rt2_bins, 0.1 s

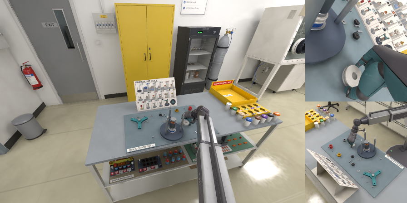R 797 -70 25, 12 -10 -99, 69 72 1, 28, tips 14 12 123, 14 77 123, 7 33 70, -8 29 64, -17 31 56. Base. Camera 43 175 757, 82 4 -57, 5 -100 0

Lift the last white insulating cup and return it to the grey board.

0 128 128 129 128 128 128 176 128 128 128 128 128 128 128 128 128 129 128 129 128 128 128 128 128 128
